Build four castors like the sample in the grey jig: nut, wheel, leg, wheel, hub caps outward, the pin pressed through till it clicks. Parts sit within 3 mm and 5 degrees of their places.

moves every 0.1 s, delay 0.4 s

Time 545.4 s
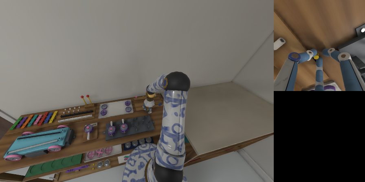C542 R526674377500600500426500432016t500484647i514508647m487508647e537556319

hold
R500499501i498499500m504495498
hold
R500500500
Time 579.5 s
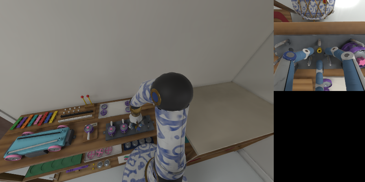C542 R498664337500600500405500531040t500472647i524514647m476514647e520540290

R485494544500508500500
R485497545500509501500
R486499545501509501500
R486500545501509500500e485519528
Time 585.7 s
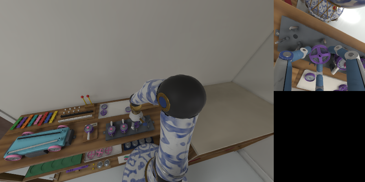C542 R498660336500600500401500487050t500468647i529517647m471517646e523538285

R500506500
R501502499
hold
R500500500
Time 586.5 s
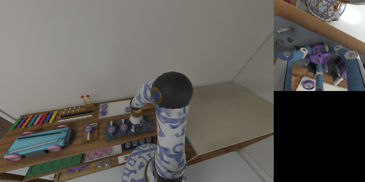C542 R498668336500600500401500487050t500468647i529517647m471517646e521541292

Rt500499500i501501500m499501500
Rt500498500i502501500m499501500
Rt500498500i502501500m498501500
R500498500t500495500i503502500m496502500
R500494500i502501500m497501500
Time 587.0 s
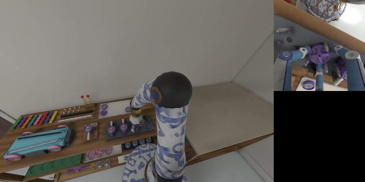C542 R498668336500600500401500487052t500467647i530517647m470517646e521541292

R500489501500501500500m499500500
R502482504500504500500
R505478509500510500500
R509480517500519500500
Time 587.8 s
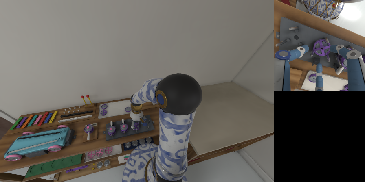C542 R500660339500600500400500499061t500461647i533519647m466519646e522539287

R518494533500537500500
R517495534500537500500
R517496534500537499500
R517498533501536499500
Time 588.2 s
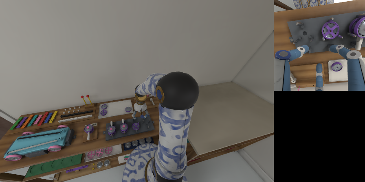C542 R507654352500600500412500548061t500461647i533519647m466519646e523540291

R517499533501536500500
R518500534500537500500
R518501534500537499500
R517501533500537499500
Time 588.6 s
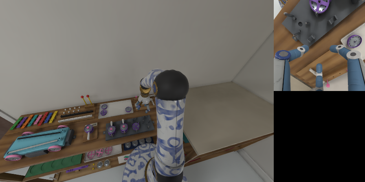C542 R515652367500600499452501588061t500461647i533519647m466519646e523543300

R517502533501537500500
R517504533501537500500
R517505533500537499500
R517507533500536499500
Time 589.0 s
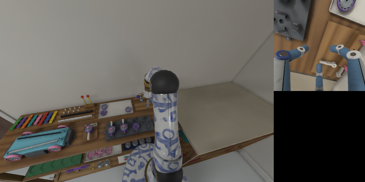C542 R523652382500600499507501600061t500461647i533519647m466519646e522549310

R517509533501536500500
R516512529501532500500
R513514524500527500500
R509514517500519500500
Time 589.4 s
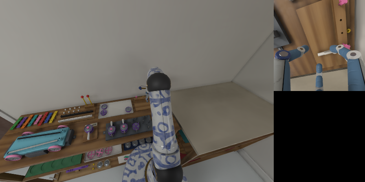C542 R530654397500600499560501580061t500461647i533519647m466519646e521558322

R505513509501510500500
R502508503
R500502501501501500500
hold
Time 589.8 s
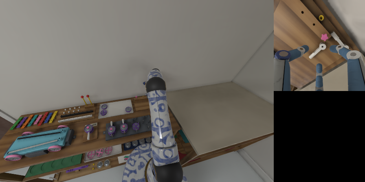C542 R537659409500600499589501545061t500461647i533519647m466519646e522571333

hold
R501506499500501500500t500503500i497498500m502499501
R502512498500502500500t500506500i495497500m504498501
R503513499500502500500m504498500
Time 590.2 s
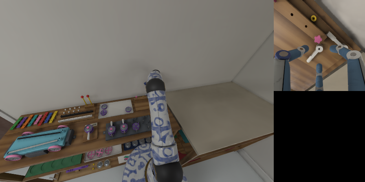C542 R537662411500600500592500539061t500461647i533519647m466519646e522574335

R502512499500502500500t500506500i495497500m505497500
R501511499t500506500i495497500m505497500e495506503
R500509500t500506500i495497500m505497500e495505502
R499507500t500506500i495497500m505497500e499503502
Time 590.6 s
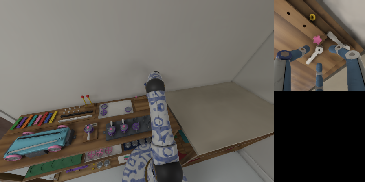C542 R538665410500600500593500538056t500464647i531518647m468518647e522574336

R500506500t500506500i495497500m505497500
R500504500t500506500i495497500m505497500
R500502500t500506500i495497500m505497500
Rt500506500i495497500m505497500
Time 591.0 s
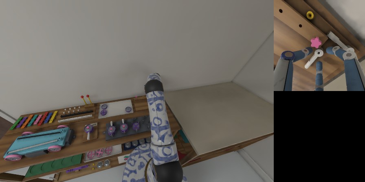C542 R538670410500600500593500536040t500473647i524514647m474515647e521577337

R500500500t500506500i495497500m505497500
Rt500501500i499499500m506497500
Rt500502499i498498499m502499499
Rt500506497i494495496m505497497
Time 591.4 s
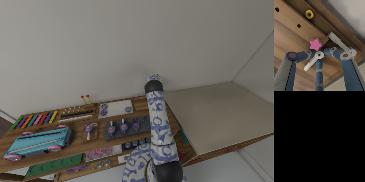C542 R538671410500600500593500536028t500479647i519511647m480512647e521577337

Rt500510496i490493495m507495496
Rt500511495i488492494m510494495
hold
R500497500
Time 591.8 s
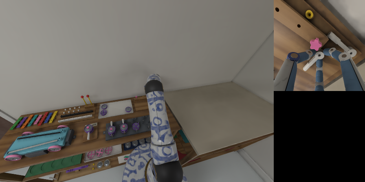C542 R538672410500600500593500536021t500482647i517510647m484509647e521577337

R500493499500499500500t500507497i493493496m506496497
R498488496500496500500
R496484493500491500500
R493480486500483500500m506495497
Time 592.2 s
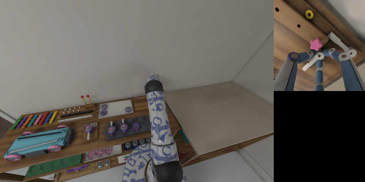C542 R538671410500600500593500536019t500483647i515510646m485509646e521577337

R489479479500475500500
R485481473500468500500
R483483469500463500500t500509496i492491495m508495496
R482486467500460500500t500510496i491491495m509494495
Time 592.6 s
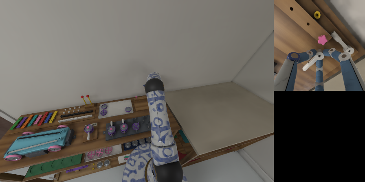C542 R537666407500600500589500546019t500483647i515510647m485509646e521574335

R482489466500459500500i490491495
R482491466499460500500
R482492466499460500500
R482493467500460500500i490491494
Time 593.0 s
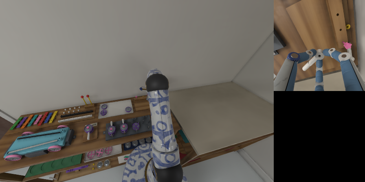C542 R530658395500600501555499584019t500483647i516510646m485509646e520561324

R482494466500460500500
R482496467499460500500
R482497467499460500500
R483497467499460500500
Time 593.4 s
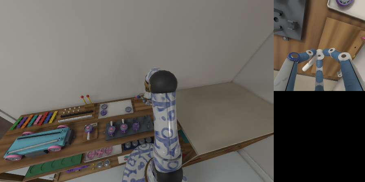C542 R522654380500600501495499600019t500483647i516509647m485509646e521550312

R483497466499460500500
R482499467499460501500
R482500467500460501500
R483500467500460500500
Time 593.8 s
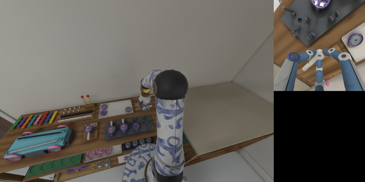C542 R514652365500600501438500578019t500483647i515509647m485509646e523544300

R483501467499461500500
R484503471499465500500i491490494m508494496
R486504475499470501500
R490505482499478501500
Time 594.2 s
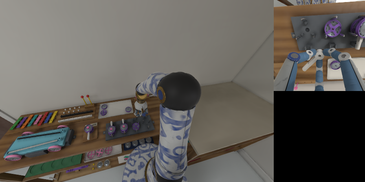C542 R506652350500600501404500527019t500483647i515509647m485508646e524540290

R494506489500486500500
R497504494500493500500t500508496i494493497m504496498
hold
hold
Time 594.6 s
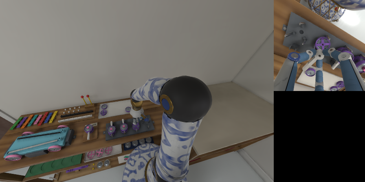C542 R499654338500600500403500477019t500483647i516509646m485508646e524538283

Rt500509496
R500501500500500500500
R500505500500496499500
R500510500500493498500
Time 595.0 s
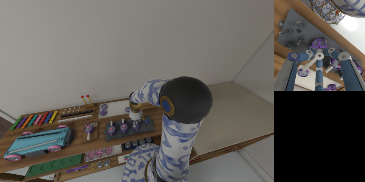C542 R498655336500600500405500468019t500483647i516509647m485508646e524538282

R500512500500494498500
R500510500500496498500
R500507500
R500504501500499500500
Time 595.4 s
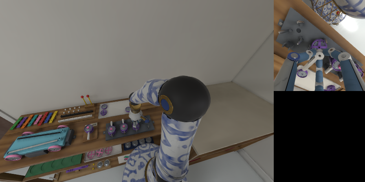C542 R498657336501600500407501464019t500483647i516509647m485508646e523538283

hold
hold
hold
R500501500
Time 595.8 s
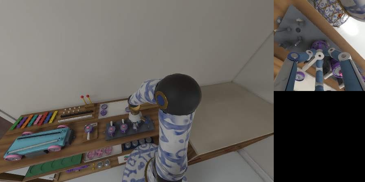C542 R498661336503600500409503459019t500483647i516509647m485508646e522539287

R500502500499500499500
R500503500
R500503501499500500500
R500502501i493493496m503496498
R500502500500500501500
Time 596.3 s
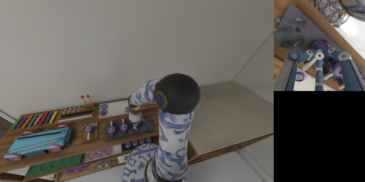C542 R498661336503600500409503459019t500483647i516509647m485508646e522539287

hold
R501501500
hold
hold
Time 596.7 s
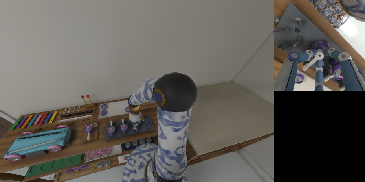C542 R498663336504600498409503459019t500483647i516509647m484509646e521540289

R500500499
hold
R500500500t500507497i495495497m503497498
R500501500t500502499i498498499m501499499
R500502500t500499500i501500500m499500500
